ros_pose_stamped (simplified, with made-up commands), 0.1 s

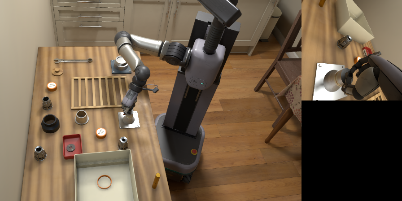R 426 -273 72, 0 0 -100, 96 -28 0, 6, tips 14 25 90, 15 50 92, 6 37 58, -8 34 52. Base. Camera 1262 -54 1164, -65 -10 -75, -30 94 13
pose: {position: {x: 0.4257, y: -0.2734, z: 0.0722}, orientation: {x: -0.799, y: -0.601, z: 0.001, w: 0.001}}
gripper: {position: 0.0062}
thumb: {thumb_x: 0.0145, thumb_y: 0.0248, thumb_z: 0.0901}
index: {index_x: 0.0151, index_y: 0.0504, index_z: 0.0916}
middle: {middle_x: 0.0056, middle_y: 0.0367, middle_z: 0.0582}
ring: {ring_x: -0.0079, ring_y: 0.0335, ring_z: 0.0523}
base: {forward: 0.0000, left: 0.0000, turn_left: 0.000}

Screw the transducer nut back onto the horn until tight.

pose: {position: {x: 0.4253, y: -0.2735, z: 0.0722}, orientation: {x: -0.830, y: -0.558, z: 0.000, w: 0.001}}
gripper: {position: 0.0000}
thumb: {thumb_x: 0.0153, thumb_y: 0.0302, thumb_z: 0.0879}
index: {index_x: 0.0163, index_y: 0.0432, index_z: 0.0882}
middle: {middle_x: 0.0055, middle_y: 0.0366, middle_z: 0.0565}
ring: {ring_x: -0.0079, ring_y: 0.0335, ring_z: 0.0503}
base: {forward: 0.0001, left: 0.0000, turn_left: 0.000}
